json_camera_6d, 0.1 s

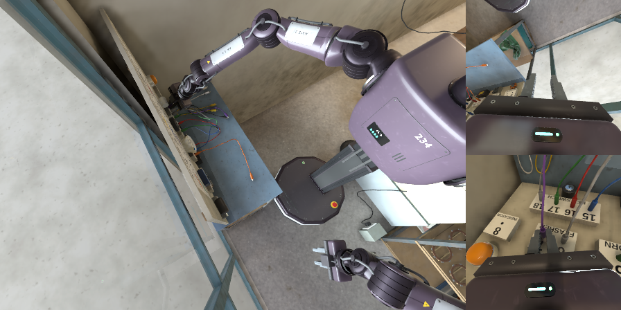R -295 -238 1054, -62 25 74, 47 87 10, 11. L 294 350 759, -25 31 91, 3 95 -32, 30. Base. Camera 1125, -4 -32 -95
{"right": {"position": [-0.295, -0.238, 1.054], "rotation": [0.623, -0.413, 0.664, 0.474, 0.875, 0.099], "gripper": 0.011}, "left": {"position": [0.294, 0.350, 0.759], "rotation": [0.967, 0.051, 0.250, 0.032, 0.948, -0.317], "gripper": 0.030}, "base": [0.000, 0.000, 0.000]}

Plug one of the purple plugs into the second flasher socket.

{"right": {"position": [-0.294, -0.238, 1.052], "rotation": [0.620, -0.411, 0.669, 0.472, 0.876, 0.101], "gripper": 0.024}, "left": {"position": [0.294, 0.350, 0.759], "rotation": [0.967, 0.051, 0.251, 0.032, 0.948, -0.317], "gripper": 0.030}, "base": [0.000, 0.000, 0.000]}
